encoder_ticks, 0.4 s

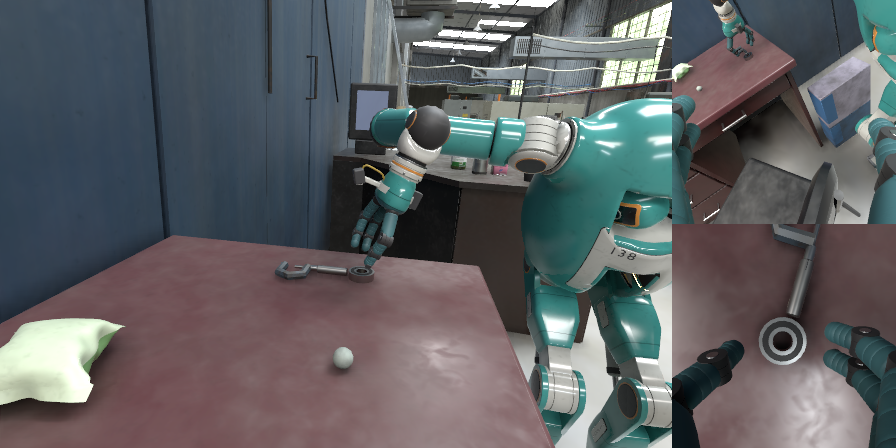R joints -23 88 59 118 -107 96 1, 362 -574 55, 7 -37 -92, -95 -31 5, 61, tips 0 -40 145, 12 39 147, -12 39 146. L joints 74 52 4 112 -53 92 -149, 408 107 241, -28 -88 -39, -80 44 -42, 126, tips 0 75 145, 12 -74 147, -12 -74 147. Torso joints 302. Camera 1042 -511 297, -95 -17 -28, -18 98 4
1782,3044,2723,3388,830,3143,2054,61,0,-40,145,12,39,147,-12,39,146,2893,2644,2093,3319,1440,3094,352,126,0,75,145,12,-74,147,-12,-74,147,302

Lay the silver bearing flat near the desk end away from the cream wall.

1783,3050,2714,3393,833,3144,2084,61,0,-40,145,12,39,147,-12,39,146,2893,2644,2093,3319,1440,3094,351,126,0,75,145,12,-74,147,-12,-74,147,302
